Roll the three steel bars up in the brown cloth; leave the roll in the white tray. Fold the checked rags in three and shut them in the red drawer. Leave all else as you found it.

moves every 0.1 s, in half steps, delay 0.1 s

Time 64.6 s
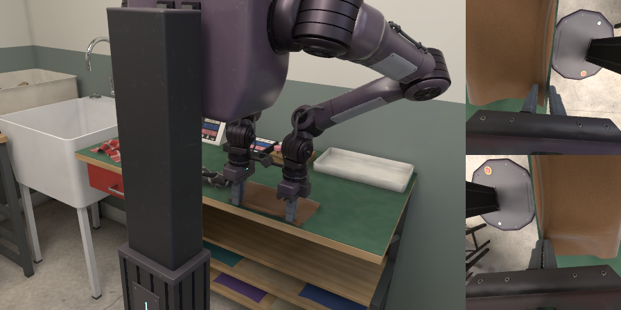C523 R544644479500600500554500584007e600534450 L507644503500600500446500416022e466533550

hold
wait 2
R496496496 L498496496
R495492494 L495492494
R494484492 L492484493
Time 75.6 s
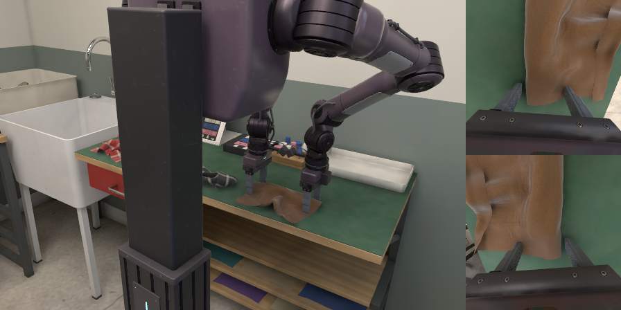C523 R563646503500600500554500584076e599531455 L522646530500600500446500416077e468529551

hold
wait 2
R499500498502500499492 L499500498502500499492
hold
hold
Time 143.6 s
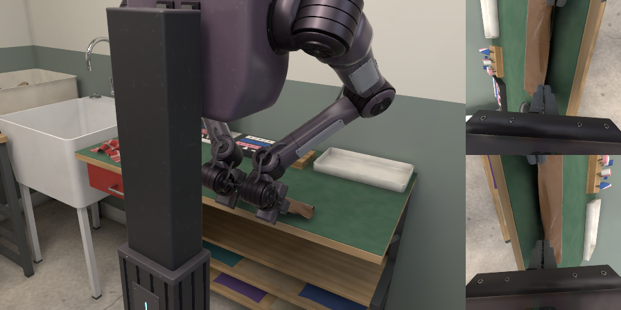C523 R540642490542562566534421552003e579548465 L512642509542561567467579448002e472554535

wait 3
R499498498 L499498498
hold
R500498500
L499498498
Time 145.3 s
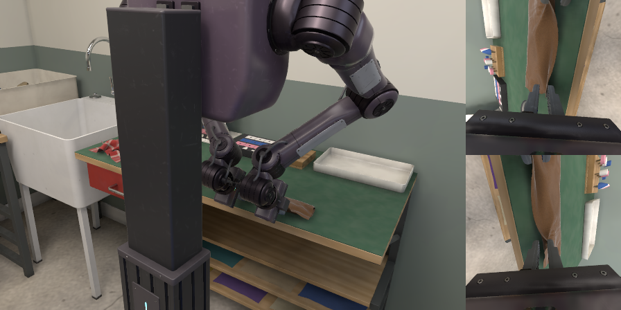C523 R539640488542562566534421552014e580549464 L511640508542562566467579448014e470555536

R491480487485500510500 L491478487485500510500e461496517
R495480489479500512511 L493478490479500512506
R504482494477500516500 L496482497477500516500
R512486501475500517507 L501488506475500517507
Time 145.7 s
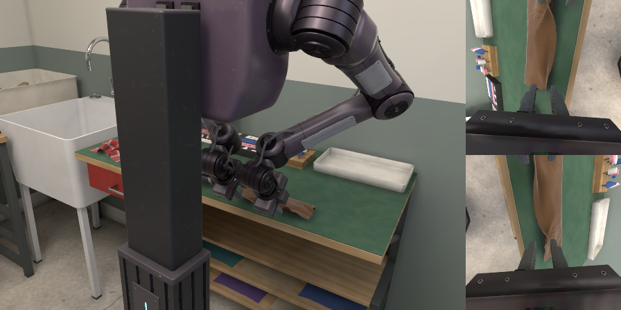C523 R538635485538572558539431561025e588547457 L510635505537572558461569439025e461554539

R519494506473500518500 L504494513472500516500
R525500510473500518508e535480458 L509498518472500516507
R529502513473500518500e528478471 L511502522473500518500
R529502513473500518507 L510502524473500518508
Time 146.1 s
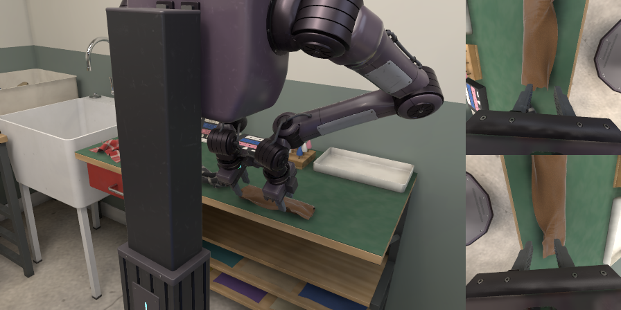C523 R542634487527587542547450573040e598543447 L511634508527587542453550427039e454548545

R528500511475500517500 L509500522473500518500
R530500512475500517508 L509500522475500517507
R530500512473500518500 L509500522473500518500
R528500511473500518505 L509500522473500518506
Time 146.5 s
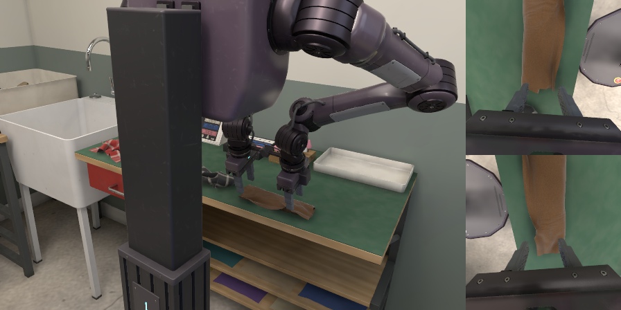C523 R550634490513597521553476581055e603537443 L513634514513597521448525418054e452542548

R525500510476500514500 L508500521477500516500
R521500507479500512500 L506500517479500512500
R513498505485500510500 L505498511484500508500
R508496503490500507500 L501498506490500507500
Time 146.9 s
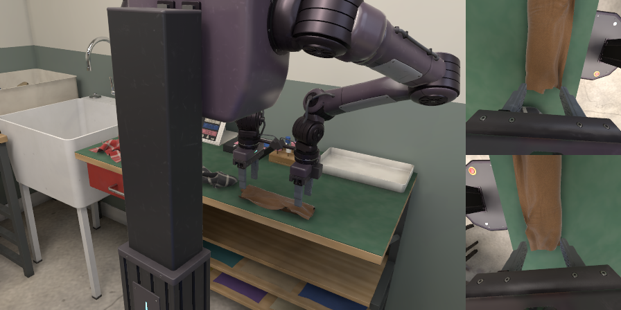C523 R555635492503600505554494584060e603535444 L515635519503600505446506416060e452540549

hold
R502500499500500500503 L499498498500500500503
R499500498500500500500
hold
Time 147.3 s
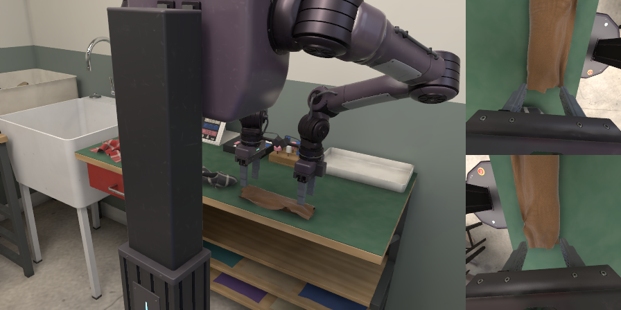C523 R556634493500600500554500584060e603535444 L516634520500600500446500416060e453540549

hold
hold
hold
hold
hold
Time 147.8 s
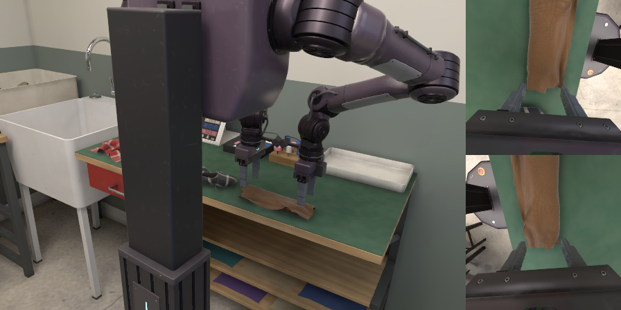C523 R556634493500600500554500584063e603535444 L516634520500600500446500416063e453540549

hold
L497500499e504494503
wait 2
L499498498
hold
L499500498500500500497
R500502500 L500502500500500500497
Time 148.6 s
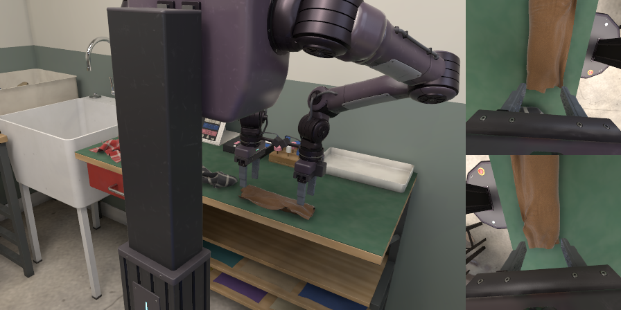C523 R556634493500600500554500584063e603535444 L515635519500600500446500416063e453539550

R501504502 L501504502
R500508504 L503508505
R501514506 L504512509500500500497
R501518506 L504516512
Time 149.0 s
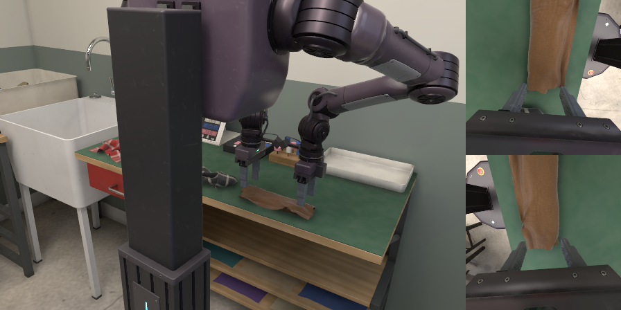C523 R556636494500600500554500584063e602536445 L516636521500600500446500416057e454539549

R503520505 L503520510
R503522505 L503524505
R499522503 L501524502
R498522501 L500522500
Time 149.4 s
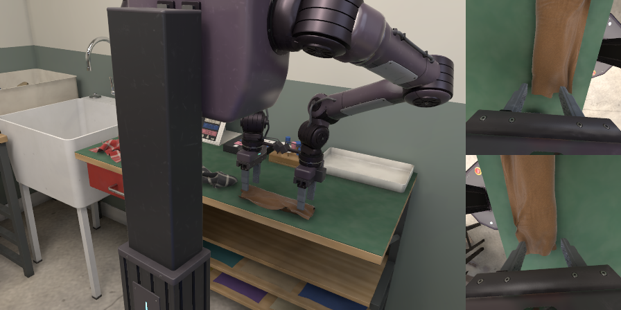C523 R557640495500600500554500584063e601537446 L517640523500600500446500416057e454541549

R500520500 L499518498
R499514498 L499514498
R499510498 L499510498
R499506498e497498508 L499506498
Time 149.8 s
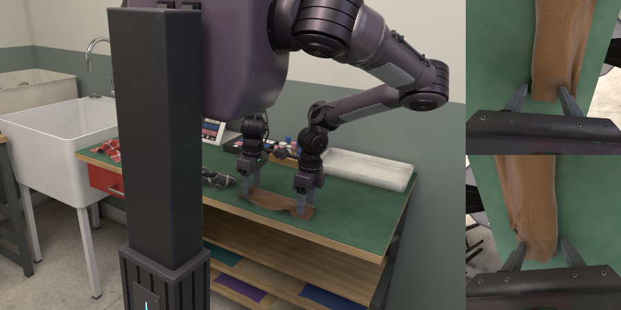C523 R557645496500600500554500584063e600539446 L517645523500600500446500416057e455543548

R499504498 L499504498
hold
hold
hold
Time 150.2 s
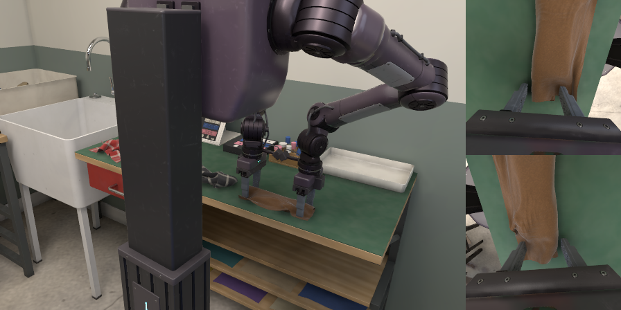C523 R557646496500600500554500584063e600539447 L517646523500600500446500416057e455543547

R499500498500500500494 L500502500500500500493
hold
L499502498
hold
hold
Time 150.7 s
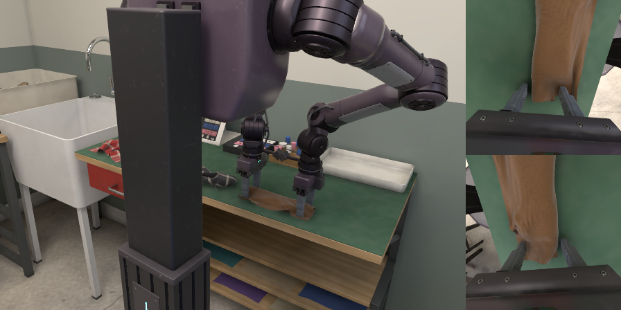C523 R557646495499600500554501584057e600539447 L517646522500600499445499416051e455543547

hold
R500500500502500499493 L501502502502498499493
R498502501
hold
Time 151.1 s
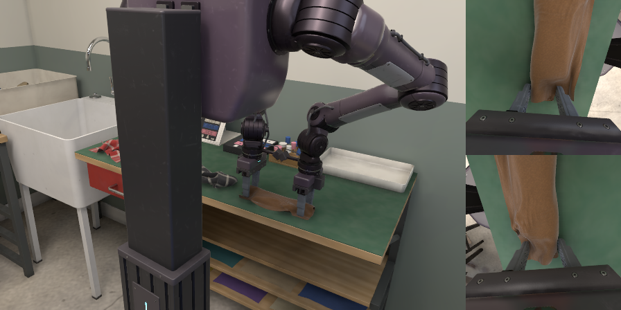C523 R557646495500600500554500584050e600539447 L517646522500600499446499416044e455543547

hold
R499502503500500500491 L500502500502500499493
hold
hold
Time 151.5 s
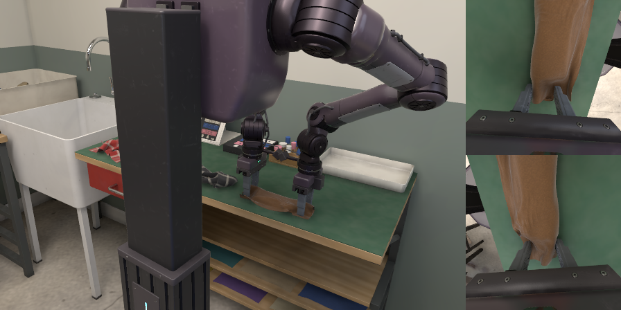C523 R556646495499600500554501584042e600539447 L517646522500600500446499416037e455543547

hold
R501502502502500499493 L501504502502500499493
R499502503
hold
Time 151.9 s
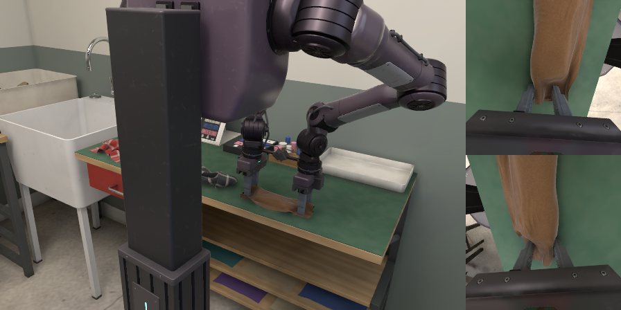C523 R556646495499600500554501584035e599539448 L517646522500600500446500416031e455543547

hold
R501502502502500499492 L501504502502498499493
R499502503
hold
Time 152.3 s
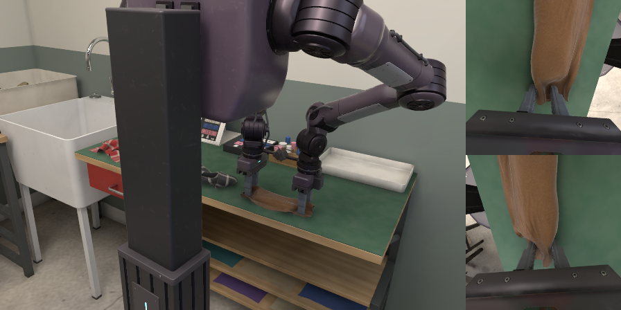C523 R556646496500600500554501584028e599539448 L517646522499600500446500416025e456543547

R501502502502502499492 L501504502502500499493
hold
R501502502
R499502503502500499492 L499504503502500499493
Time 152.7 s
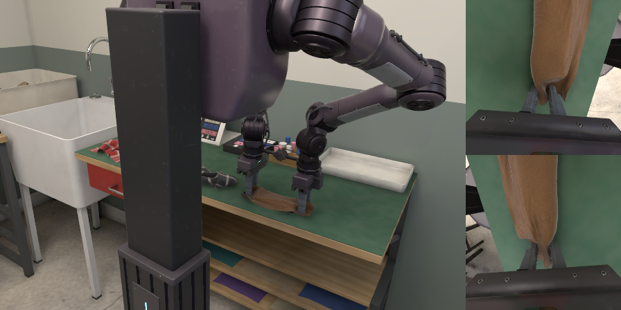C523 R556646496500600500554500584021e599539448 L517646522500600500446500416019e456543547

hold
L499504503
R501502502500500500494 L499504503500500500494
hold
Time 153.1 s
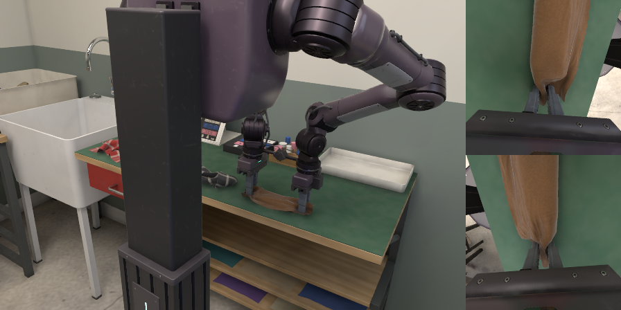C523 R556646496500600500554500584009e599539448 L517645522500600500446500416010e456543547

R502502504
L498506501502498499495
R499502503
R499502503
